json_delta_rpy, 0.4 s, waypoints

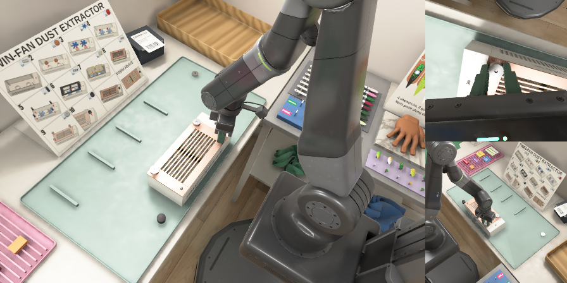R 373 -118 93, 0 0 -100, -37 93 0, 22. Base. Camera 205 380 790, 21 -54 -82, -85 -51 12

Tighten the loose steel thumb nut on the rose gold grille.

{"arm": {"position": {"x": 0.0, "y": -0.1, "z": 0.8}, "rotation": {"roll": 0.0, "pitch": 0.1, "yaw": -16.0}, "grip": 0.32}, "base": {"forward": 0.1, "left": -0.1, "turn_left": 0.0}}
